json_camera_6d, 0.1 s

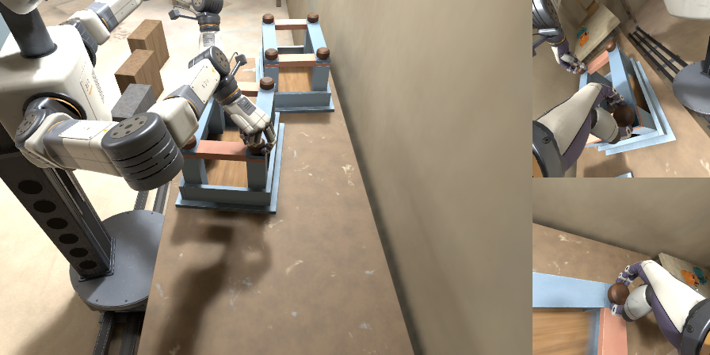R -26 -86 910, 1 68 73, 87 35 -34, 39, tips 15 20 124, 24 73 125, 6 74 125, -10 42 56, -22 42 51. L -178 -310 1120, 2 68 74, -7 -73 68, 39, tips 16 -20 124, 23 -74 125, 6 -75 125, -10 -42 56, -22 -42 51. Camera 821, -1 -68 -73
{"right": {"position": [-0.026, -0.086, 0.910], "rotation": [0.486, -0.646, 0.589, 0.874, 0.351, -0.337], "gripper": 0.039, "thumb": [0.015, 0.020, 0.124], "index": [0.024, 0.073, 0.125], "middle": [0.006, 0.074, 0.125], "ring": [-0.010, 0.042, 0.056], "little": [-0.022, 0.042, 0.051]}, "left": {"position": [-0.178, -0.310, 1.120], "rotation": [-0.998, 0.062, -0.034, -0.068, -0.733, 0.677], "gripper": 0.039, "thumb": [0.016, -0.020, 0.124], "index": [0.023, -0.074, 0.125], "middle": [0.006, -0.075, 0.125], "ring": [-0.010, -0.042, 0.056], "little": [-0.022, -0.042, 0.051]}}

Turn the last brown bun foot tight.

{"right": {"position": [-0.026, -0.085, 0.910], "rotation": [0.825, -0.418, 0.379, 0.565, 0.605, -0.562], "gripper": 0.024, "thumb": [0.015, 0.030, 0.123], "index": [0.023, 0.067, 0.124], "middle": [0.006, 0.068, 0.123], "ring": [-0.011, 0.042, 0.056], "little": [-0.022, 0.042, 0.051]}, "left": {"position": [-0.176, -0.310, 1.120], "rotation": [-0.923, -0.274, 0.270, 0.384, -0.675, 0.631], "gripper": 0.024, "thumb": [0.014, -0.030, 0.122], "index": [0.023, -0.068, 0.124], "middle": [0.006, -0.068, 0.123], "ring": [-0.010, -0.042, 0.056], "little": [-0.021, -0.041, 0.051]}}
